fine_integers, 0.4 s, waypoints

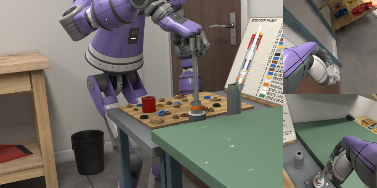R 649 -248 981, -2 27 -96, 98 19 4, 3, tips 18 33 107, 19 57 108, 7 45 62, -10 43 55. L 197 276 435, 0 0 -100, -100 1 0, 34, tips 15 -22 124, 21 -72 125, 4 -71 126, -12 -72 122. Base. Camera 1365 -990 1121, -78 59 -22, 62 78 -7
64939,-24752,98056,-18628,-22762,-2996,297,1770,3343,10658,1857,5734,10834,651,4548,6246,-989,4281,5539,19715,27632,43463,-22145,22278,14,3423,1522,-2234,12443,2099,-7175,12534,413,-7139,12555,-1244,-7210,12164,0,0,0

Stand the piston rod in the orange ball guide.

64929,-24735,98094,-18621,-22762,-2988,768,1762,2968,10724,1820,6045,10857,653,4550,6239,-987,4284,5531,19710,27641,43463,-22144,22278,13,3442,1476,-2245,12487,2093,-7122,12537,415,-7153,12560,-1248,-7254,12167,-7,1,0
